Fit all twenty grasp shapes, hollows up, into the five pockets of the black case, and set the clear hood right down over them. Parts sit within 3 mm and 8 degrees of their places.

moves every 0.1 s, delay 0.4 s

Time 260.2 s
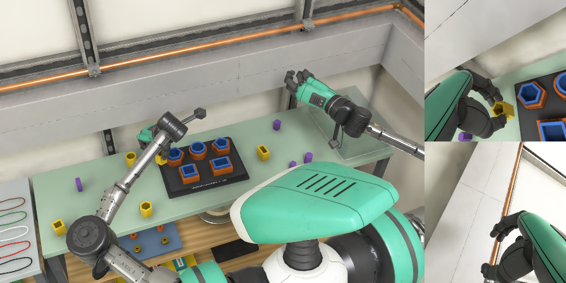C547 R567724521500526597406468509046t515516624i523577626m506578626r490541566l479539560e662734431 L466762487500600500559501419020t515472624i524437626m507437626r490457556l478458551e436735396

R500525476464518516500
R500522473467517513500
R500518473471516509500
R500515473475515507500
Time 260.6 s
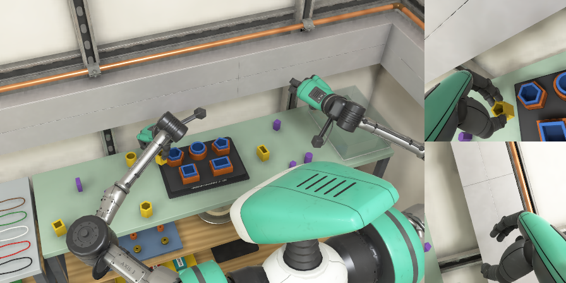C547 R569738515505576565430457556046t515516624i523577626m506578626r490541566l479539560e658734436 L466762487500600500559501419020t515472624i524437626m507437626r490457556l478458551e436735396

R500511475478513505500
R501509477481510503500
R501507480484508501500
R501505484488507500500
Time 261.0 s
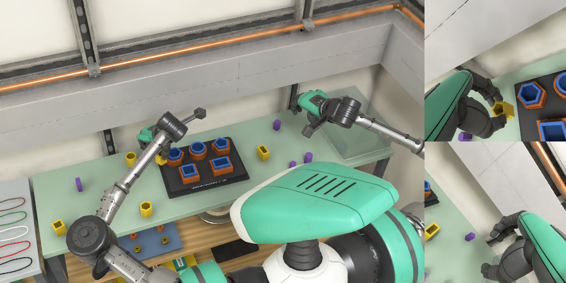C547 R569748503501596527451477584046t515516624i523577626m506578626r490541566l479539560e656734439 L466762487500600500559501419020t515472624i524437626m507437626r490457556l478458551e436735396

R500502489492505500500
R500501493495503500500
hold
hold
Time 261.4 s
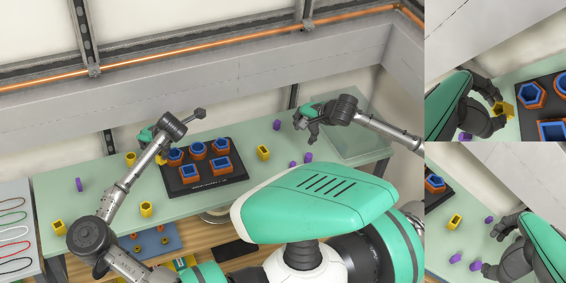C547 R569751493500600505463496593046t515516624i523577626m506578626r490541566l479539560e654734442 L466762487500600500559501419020t515472624i524437626m507437626r490457556l478458551e436735396

hold
R499496500500492500500t500504500i500497500m500496500
R497493501500484500500t500508499i500496499m500496499r500500499l500500499
R492492505500479500500t500502500i500498500m500497500r500499500l500499500
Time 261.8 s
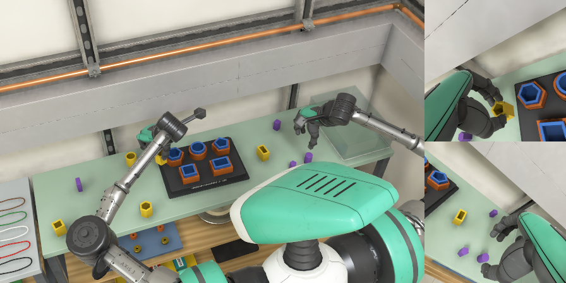C547 R569751491500600500466500594046t515516624i523577626m506578626r490541566l479539560e653734442 L466762487500600500559501419020t515472624i524437626m507437626r490457556l478458551e436735396

R487494507500479500500t500507499i500496500m500496499
R482495510500479501500t500499500i500500501m500499500
R480497511500479501500 L501499500
R480498511500480500500i500501500 L505495502500503500500
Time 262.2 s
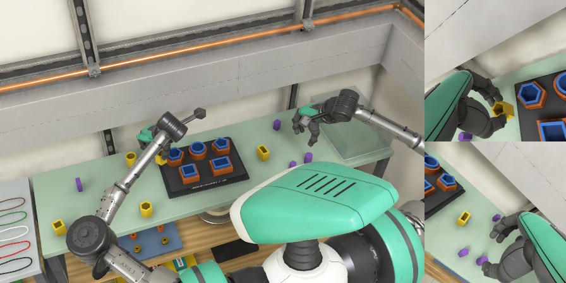C547 R568749492501600500450500586038t515521624i523574625m506574625r490540566l479539559e653734442 L466762487500600501559501419020t515472624i524437626m507437626r490457556l478458551e436735396

R480499511501480500500m500501500 L512491506500507500500
R480500511501480501500 L523491512501508501500
R480501511500479501500e483501513 L534493517501508501500
R481504511500479501500 L544496522500509501500
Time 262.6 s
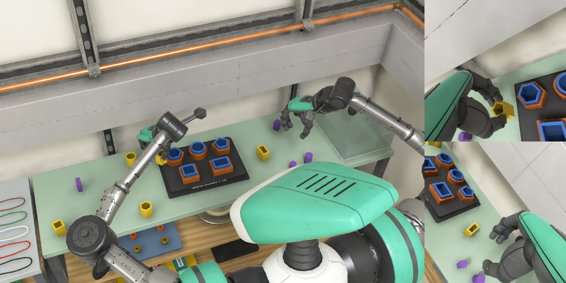C547 R559748497501600500424501565038t515521624i523574626m506573625r490540566l479539560e647735448 L468761487500600500557501418020t515472624i524437626m507437626r490457556l478458551e436735396

R481507510500480500500 L548497524500509500500
R483511509500480500500 L550499525500508500500e532495529
R485514508501480500500 L550500525501508500500e534494527
R488517506501480501500 L550502525501508500500e536496525
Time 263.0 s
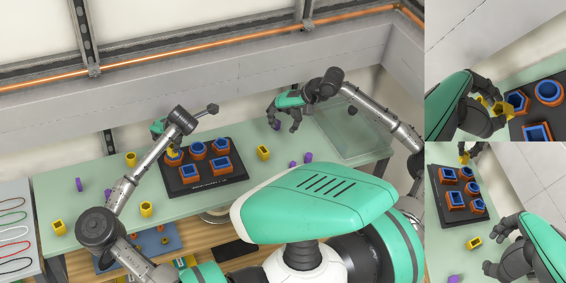C547 R552749501500600500410500544038t515520624i523574626m506574625r490540566l479539560e640735454 L480759493499600501548501412020t515472624i524437626m507437626r490457556l478458551e443733404

R490519505500479501500 L547505524501508500500i498516494e535499522
R492521504500479500500 L536510518501507500500e527502516
R494522503500480500500 L523513512501505500500
R495522502501480500500 L510509505
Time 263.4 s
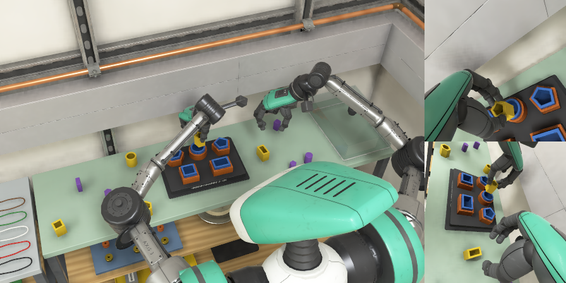C547 R545754505500600500401500516038t515520624i523574626m506574625r490540566l479539560e632738458 L500759504499600501537501407020t515472624i524437626m507437626r490457556l478458551e457732415

R497523501501480500500
R498522500500479500500
R499522500500480500500
R499518500500484500500 L500500500
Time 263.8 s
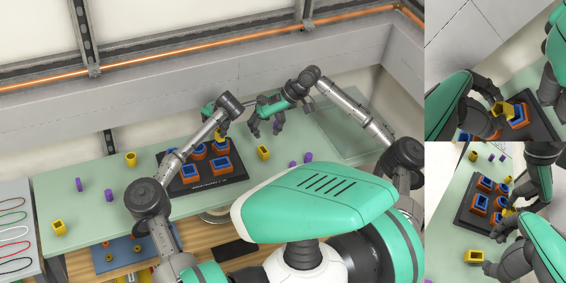C547 R543763506500600500401500487038t515520624i523574626m506574625r490540566l479539560e625742461 L511763509499600501530501405020t515472624i525437625m507437626r490457556l478458551e465733420

R500514500500488500500
R500507499500493500500
hold
hold
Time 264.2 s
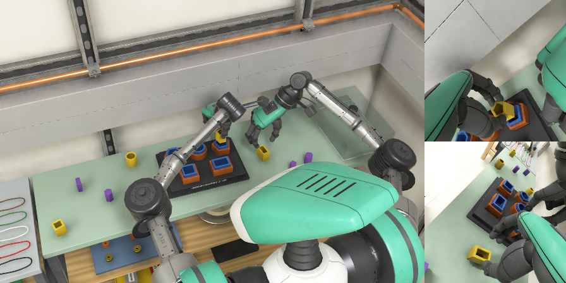C547 R542772506500600500408500461038t515520624i523574626m506574625r490540566l479539560e619745462 L511763509499600502530502405020t515472624i525437625m507437626r490457556l478458551e465733420

hold
R500508501t500504500i500495500m500495500 L500504499
R500516501 L501508499500499501500
R500516500t500504500i500494500 L501510499
R500510500t500503500i500494500m500495500 L501509500t504472490
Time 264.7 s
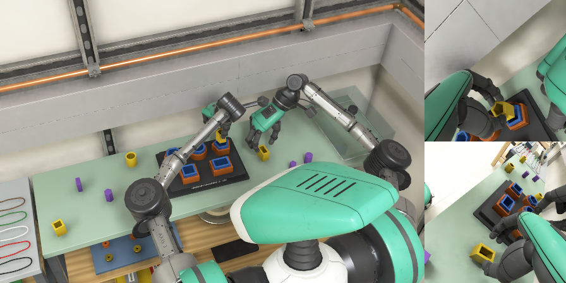C547 R542774506500600500411500455038t515520624i523573626m506573625r490540566l479539560e618746463 L511763509499600502530502405020t515472624i525437625m507437626r490457556l478458551e465733420

R500504500t500503500i500494500m500495500 L499511500
Rt500503500i500494500m500495500 L499513499
Rt500503500i500494500m500495500 L500512499
Rt500504500i500494500m500495500 L500509500
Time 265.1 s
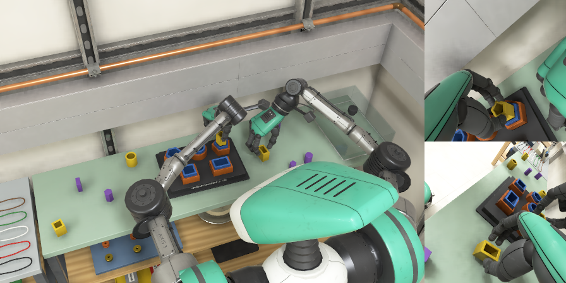C547 R542780506500600500411500455028t515525624i523567626m506568625r490540566l479539560e618748462 L511767509498600501531502405020t515472624i525437625m507437626r490457556l478458551e465735420

Rt500499500i500499499m500495500 L500505500
Rt500505499i500496499m500498499
Rt501517496i499492497m500494497r500501498l500501498
Rt503528491i498487496m500491495r500500497l501500497
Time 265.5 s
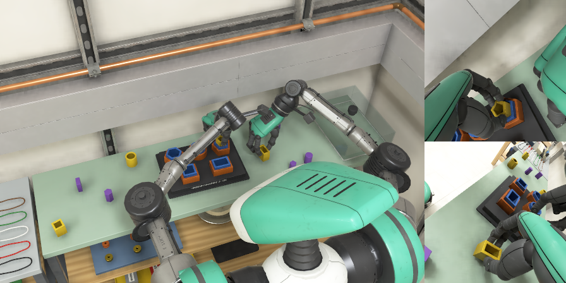C547 R542780506500600500411500455020t515526624i524561626m506562626r490540566l479539560e618748462 L511772509498600502531502405020t516472624i525437625m507437626r490457556l478458551e464737420

Rt503529489i497486494m499488494 Lt502479493i497512496m499511495
R500497500t503529489i497484494m499486494r500500497l501501497 Lt501493499i499504499m500504499
R500494500500502500500r500500497l501501497 Lt500501500i500499500m500499500
R500489499500508500500t503528490e509494498 Lt500501500i500499500
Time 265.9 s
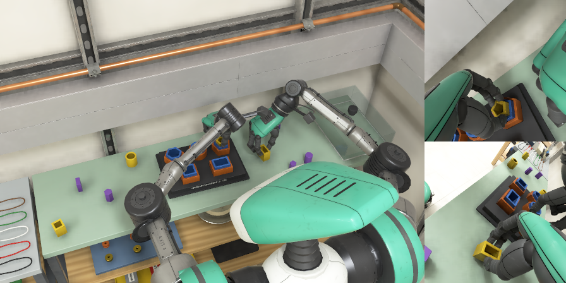C547 R542780506500600500411500455018t515528624i524560626m506561625r490540564l479539558e618748462 L511772509498600502531502405020t516472624i525437625m507437626r490457556l478458551e464737420

R500486499500515500500r500500497l500500498 L501498500t500501500i500498500m500498500
R499483499500519500500 L501491500t500501500i500498500m500497500
R498482498500520501500r500501497l500500498 L498485499t500505500i500494500m500493500r500501501l500501501
R495481497500520501500 L484487493502496499500t500509499i499489499m500487499r500501502l500500503
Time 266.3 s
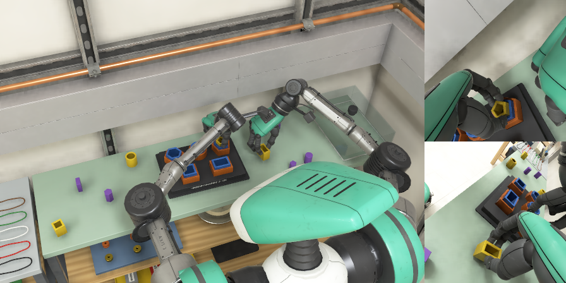C547 R542778506500600500409500459017t515528624i524560626m506561625r490540561l479540555e619747462 L511772509498600502531502405024t516475625i525436626m507436626r490457556l478458551e464737420

R493482496500520500500 L469494486503491497500t500510500i499488500m500488500r500502506l500501504e473499486
R490484495500520500500r499501498l500501499 L456498480504488496500t500506500m500492500r500501504e463502478
R488486494500519500500 L449497478504488496500r500502506l501502504e460504472
R487488493500519500500 L446498477504489496500r500501505e462506470
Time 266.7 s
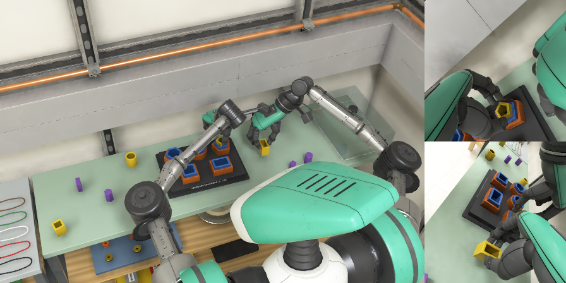C547 R541771506500600500401500486017t515528624i524560626m506561625r491541558l479540553e625745460 L509768508498600503533503406035t515479625i525430625m507429626r490458557l478459552e463736419

R486489493500520500500 L446501479503489496500l501501503e465506468
R485492493500520500500t504529489r500502499l500501499 L445504482503489497500e470506468
R484494492500520500500 L444506485503488497500r500500501l500500502e474507468
R483495492500520501500 L444509489504488496500e478507470
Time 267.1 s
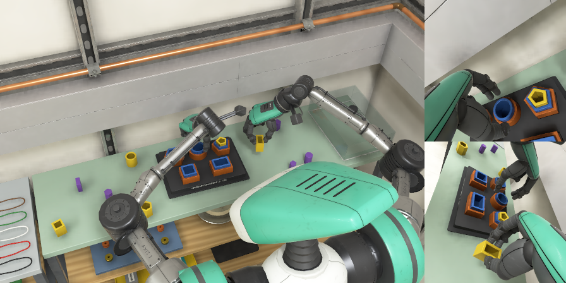C547 R536765504500600500401500513017t515528624i524560626m506561625r490541556l479541552e627743460 L490767500503600509548506413049t515485625i524422626m507421626r490460563l478461557e447737408

R483498492499520500500 L444512493504488496500e482507473
R483498492500519500500 L444513501504489497500
R483499492500519500500 L446513508503489497500
R483500492500520500500 L456509512503491497500
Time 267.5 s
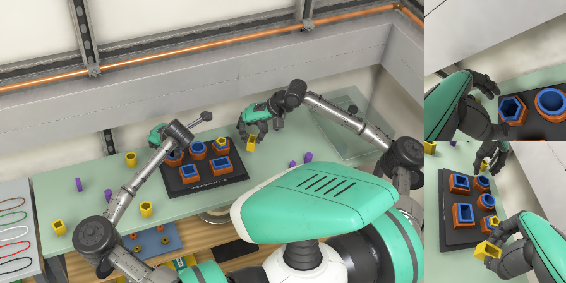C547 R530763501500600500409499541017t515528624i524560626m506561625r490543556l478542551e626740460 L467770494507599515562507422049t515485625i524422626m507421626r490460566l479461559e436740395

R483500492500520500500 L469503512503493498500
R483499492500520500500e481492506 L484499508
R484499492500520500500
R483500492500520500500
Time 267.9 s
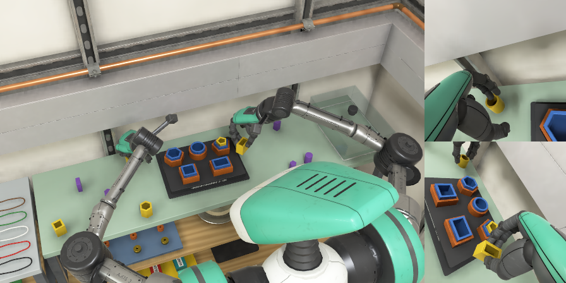C547 R523763498499600500423500564017t515528624i524560626m506561625r490543556l478542551e621739462 L446775497509597520573507432049t515485625i524422626m507421626r490460566l478461560e432743390

R483500491500520500500 L500499500
R483501492500520500500
R484501492500519500500
R487502494500515500500
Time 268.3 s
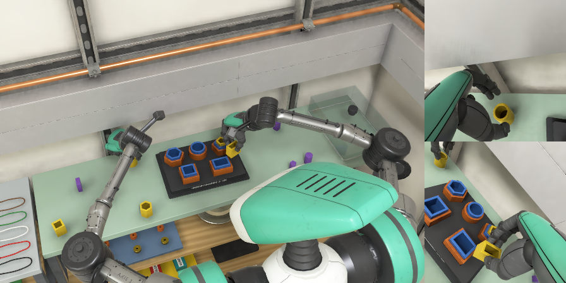C547 R516762495499600500444499583017t515528624i524560626m506561625r490543556l478542551e613736465 L442775500509597522575508435049t515485625i524422626m507421626r490460566l478461560e433743390

R492503496500511500500
R496502498500506500500
R499500499500503500500
hold
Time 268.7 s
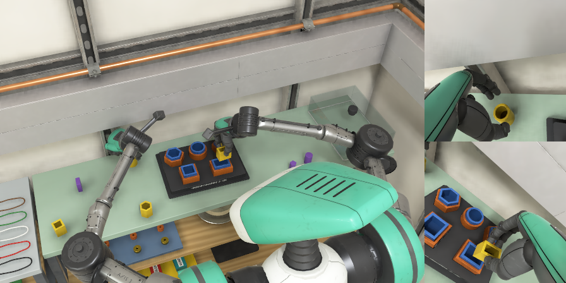C547 R509763492499600500468499595017t515528624i524560626m506561625r490543556l478542551e602735466 L442775500509597522575508435049t515485625i524422626m507421626r490460566l478461560e433743390

hold
R501504499501500500500 L500507499500499500500t500497500i500503500m499504500
R501508498502500500500 L500514499t500495500i500505500m499506500
R501510498 L500515499t500495500i500505500e500502498
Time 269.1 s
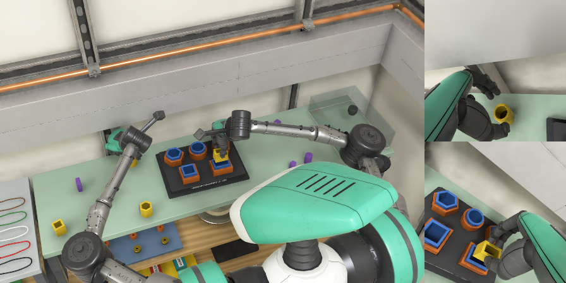C547 R509764491499600500474499596017t515528624i524560626m506561625r490543556l478542551e600735466 L442775500509597522575508435049t515485625i524422626m507421626r490460566l478461560e433743390

R501509499 L500510500t500495500i500506500m500506500
R501511499 Lt499496500i500506500m500506500
R501514499 Lt499496500i500506500m500506500
R500512500 Lt500495500i500506500m500506500
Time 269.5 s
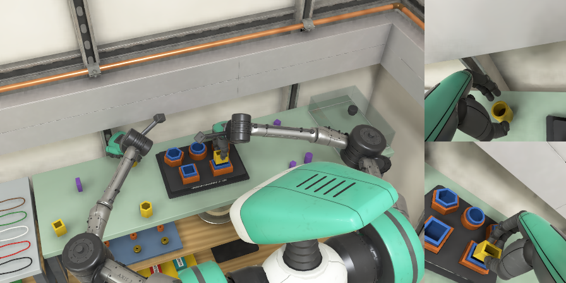C547 R509766491499600502474498596017t515528624i524560626m506561625r490543556l478542551e600736466 L442779499509597522576508435040t516481625i524426626m506426626r490460566l478461560e433745390

R500509500 Lt500495500i500506500m500506500
Lt500499499i500502499m500502499
Lt501488497i499505498m500505497r500500499l501500499
Lt502477493i498509497m500510495r500500497l501500497
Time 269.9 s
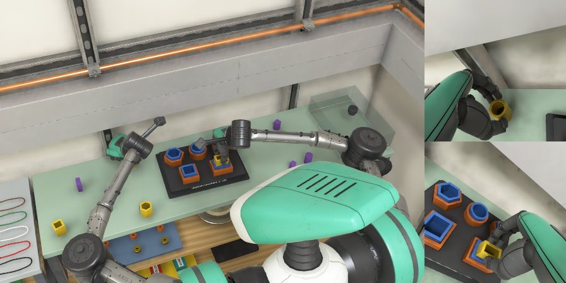C547 R509771491499600502474498596017t515528624i524560626m506561625r490543556l478542551e601738466 L442780500509597522576508435030t515478625i524432626m506433626r490460566l478461560e433745390

R500500500 Lt503469490i498513496m500513494
Lr500500497
Lt503472491i498514496m499514495r500500497l501500497
R500501500
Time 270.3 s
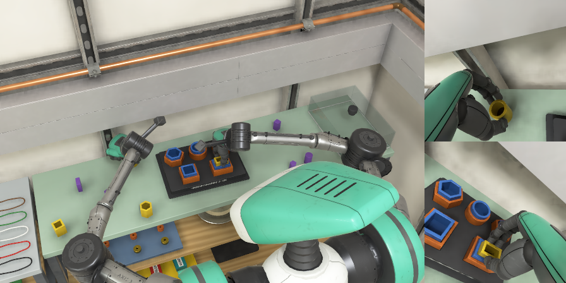C547 R509772491499600502474498596017t515528624i524560626m506561625r490543556l478542551e601739466 L442780499509597522576508435027t515476624i524434625m506434625r490460565l479461559e433745390

Lr500500497
Lr500500497l500500498
hold
hold
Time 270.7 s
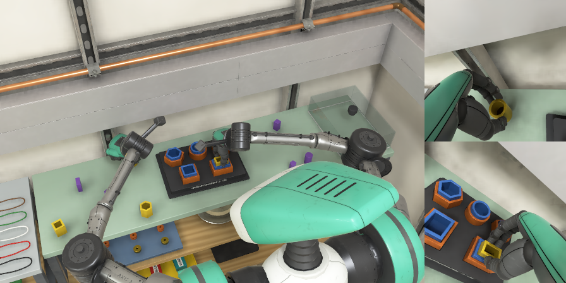C547 R509772491499600502474498596017t515528624i524560626m506561625r490543556l478542551e601739466 L442780499509597522576508435026t515475624i524434625m506435625r491460561l480461555e433745390

Rt502515496i498492498m500493497 L506495497r499499498l500499498
Rt500501500i500499500m500499500 L513490494500501500500
Rt500499500i500501500m500501500 L520482491500507500500
R501500499t500499500i500502500m500502500 L526476490500514500500
R500493499t500499499i500503499m500503500 L533472490499517501500r500498499l500499499
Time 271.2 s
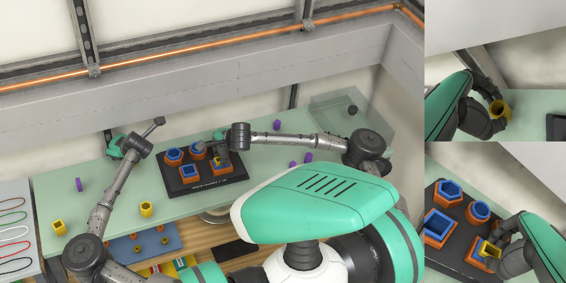C547 R509772491498600502474498596017t515528624i524560626m506561625r490543556l478542551e601739466 L442780499509597522576508435026t515475624i524434625m505435625r491460558l479461553e433745390

R503486500t500498499i500503499m500504500e501491501 L540471493499518501500
R516485502t500493500i500510500m500509500r500498504l500499503e514491500 L546473498499518500500e503490508
R532490505500499500500t500494500i500510500m500509500e530496498 L548479502499518500500e507491513
R545494507t500497500r500498507l501498506e543500494 L550484507499518500500e511492518
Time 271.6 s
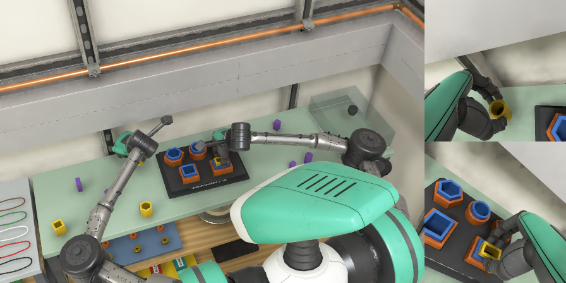C547 R509772491499600502474498596022t515525624i524562626m506563625r490543556l478542551e601738466 L453771495511597521565508425026t515475624i524434625m505435625r490459557l479459551e431742388

R552498508500498499500r500499505l501499503e550502490 L551491511499518500500
R556499508499498499500t500501500r500500504l500500502e553502486 L549499516500518500500
R556499508r500500502l500500502e554501481 L544505520500517501500
R556500508499499500500r500500502 L534509520500514500500
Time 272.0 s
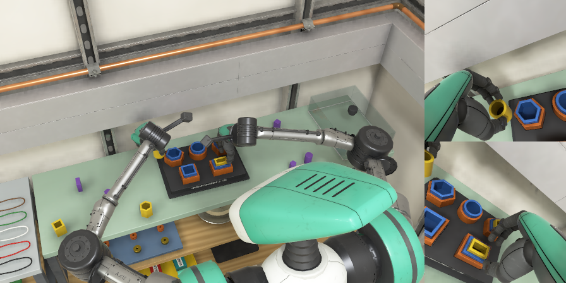C547 R517767492499600502473497596036t515520624i524571625m506571625r490541559l478541553e612736465 L469763495515598517547508412026t515475624i524434625m505435625r490458556l478459551e434739393

R555499508500498500500r500500502 L523506517500511500500
R555501507500498499500l500500502 L511504509
R555501508500498499500r500500501 L504501503
R555505508
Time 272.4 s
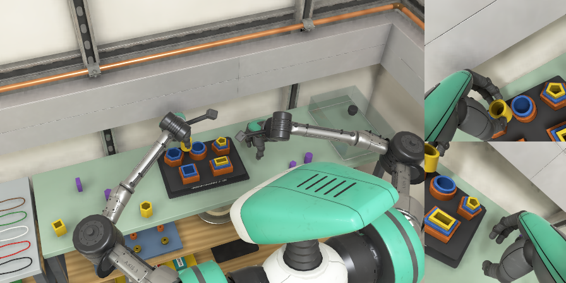C547 R540767495499600502471498596037t515520624i524573625m506573625r490541564l478540557e633737457 L489763501517598511524507403026t515475624i524434625m505435625r490458556l478459551e441739402

R552509508499498500500l501499501
R539515506
R524517503
R510512501
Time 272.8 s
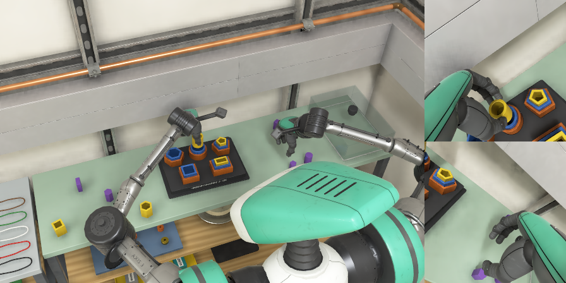C547 R562768499500600502468498595037t515520624i524573625m506573625r490541566l478540559e652737444 L493764504518598510517507402026t515475624i524434625m505435625r490458556l478459551e444740405

R503505500500500499500
Lt502472491r500499500l500499500
L500499500
R500500500t500502500i500498500m500497500 L500500500
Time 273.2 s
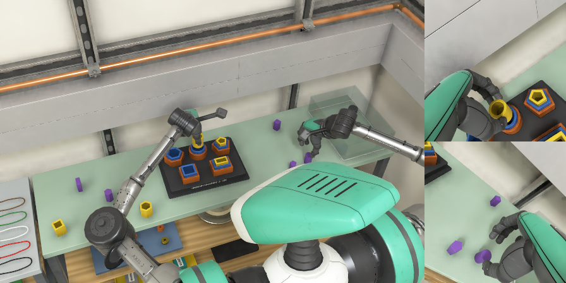C547 R577774501500600501467499594037t515520624i524573625m506573625r490540566l479539560e659737435 L493764504518598510517507402026t515475624i524434625m505435625r490458556l478459551e443740405

R500504500t500504500i500495500m500495500 L500503500
R500508500t500504500m500495500 L500507500
R500510499t500504500i500495500m500495500 L500509500
R500510500t500503500i500495500m500495500 L500509500
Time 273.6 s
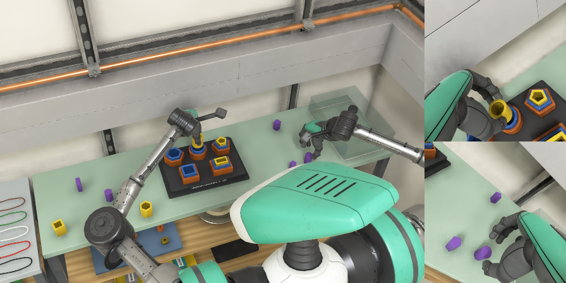C547 R577774501500600501467499594037t515520624i524573625m506573625r490540566l479539560e659737435 L493764504518598510517507402026t514475624i524435625m505435625r490457556l478458551e444740405

R500509500t500503500i500495500m500495500 L500509499
R500507500t500503500i500495500m500495500 L500509499
Rt500504500i500495500m500495500 L500509500
Rt500504500i500495500m500495500 L500508500
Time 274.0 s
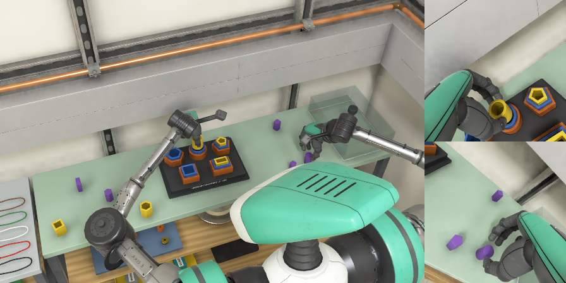C547 R577778501501600501467499594027t515525624i524567625m506567625r490540566l479539560e659738435 L493767505518598510517507402026t514475624i524435625m505435625r490457556l478458551e443741404

Rt500499500i500495500m500499500 L500505500
Rt500505499i499498499m500497499
Rt501517495i498494497m499493496r500500498l500500498
Rt503526491i498491496m499489495r500500497l501500497
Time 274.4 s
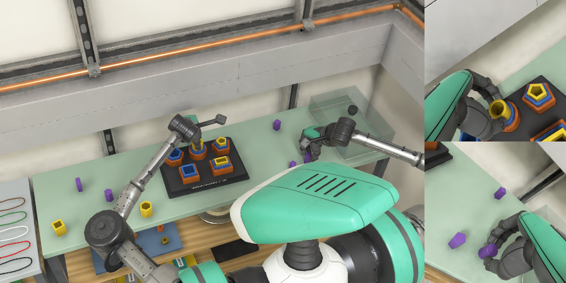C547 R577780501501600501467499594018t515528624i524561625m506561626r490540566l479539560e659738435 L493771505518598510517507402026t514475624i524435625m505435625r490457556l478458551e443743404

R500500500t502520494i499492497m499492496
Rt502520494i498490497m500491496r500500497l501501497
R500499500t502519494r500500497 Lt502479494i498510497m500510496
R500492499t501518494i498490497l500500498 Lt501493499i499504499m500503499
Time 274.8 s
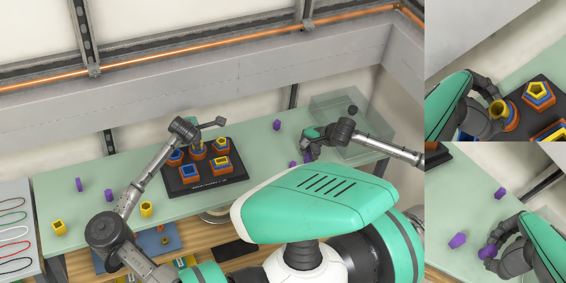C547 R577780501500600501467499594015t515529624i523560625m506559625r490540565l479539559e659738435 L493772505518598510517507402026t514475624i524435625m505435625r490457556l478458551e443743404

R499482499t501517495r500500497l500500498 Lt500501500i500499500m500499500
R494471500500502500500 Lt500501500i500499500m500499500
R486465501500504500500m500492497r500501497l500501498 L500498499t500501500i500498500m500498500
R472466502500506500500e477494528 L500490500t500502500i500498500m500498500
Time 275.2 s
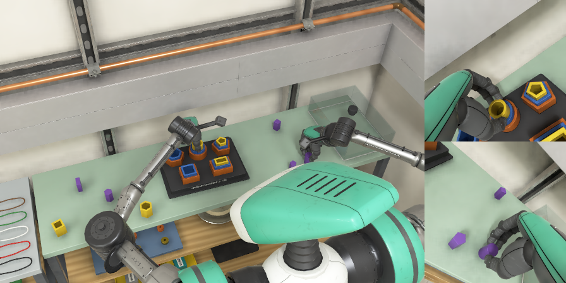C547 R577780501501600501467499594014t515530624i523561625m506559625r490540561l479540555e659738435 L493772505518598510517507402026t514476624i523434625m505435625r490457556l478458551e443743404

R460471502500506500500 L498481499t500505500i500494500m500493500r500501501l500501501
R451479502501506499500t502518494m499491496r500501498l500501498 L487481491500498501500t501506500i500492500m500491500r500500503l501503503
R447488502501506499500 L474488481499496502500t501504500m501493500r500501504l501503504
R444494503500506500500t502519494 L462495473498495502500t501501500r500503505l501501505e477495473
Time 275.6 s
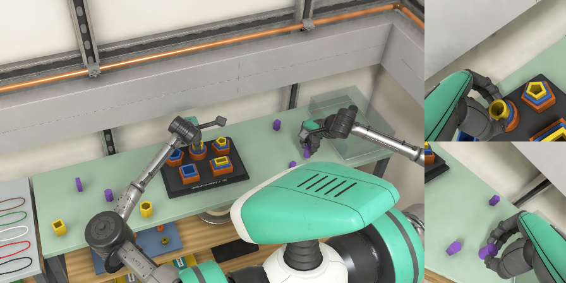C547 R573768501500600501470499595015t515530624i524560625m506559625r490541558l479540553e654737441 L493772504518598510517507402031t514478624i524432625m505432626r490457556l478458551e443743404

R444497503500506500500r499501499l500501499e448495528 L457498469498494502500r500502506l500500504e475495467
R444499503501505500500 L454499467498494502500l500500502
R445499502501505500500 L454499467497494502500r500499503l500500502
R445500502501506500500 L454500466497494502500r500500502l500500502
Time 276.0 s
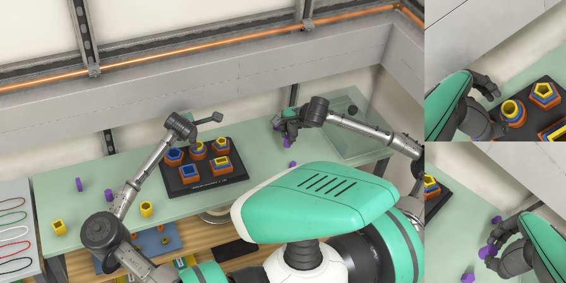C547 R553761502501600501479499598014t515530624i524560625m506559625r490542556l478541551e635735456 L486766500516598510520507402044t515483624i524425625m506424626r490458559l479461554e438740398

R445500503501506500500 L455500467498495502500
R444500503501506501500e444493504 L454500467498495502500
R445500502501506501500e443492500 L454499467497494502500l501500501
R446500503501506500500e442492495 L454499466497494502500e491494461
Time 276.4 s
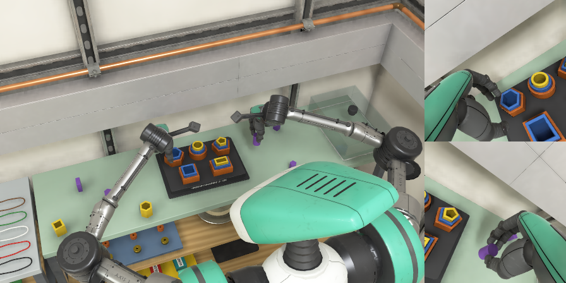C547 R530760503501600501486499599014t515530624i524560625m505559625r490542556l478542551e613733464 L467765487512599509529505404044t515483624i524424625m506424626r490459565l478461558e429740383

R448502503501505500500 L454500466498494502500e493494461
R457502502501504501500 L454499467498494502500e496494462
R470504501501503501500 L455500467498495502500
R485502501501502501500 L455499467498495503500
